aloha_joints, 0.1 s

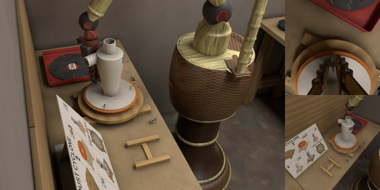R joints 4 21 36 91 6 35 -135, 570 -25 108, -4 6 -100, -81 -58 0, 15. Torso joints 263. Camera 672 1126 992, -21 -73 -65, -97 24 5
[0.076, 0.360, 0.626, 1.584, 0.097, 0.611, -2.352, 0.11, 0.263]

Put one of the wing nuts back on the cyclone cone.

[0.077, 0.368, 0.631, 1.581, 0.099, 0.601, -2.356, 0.00, 0.263]
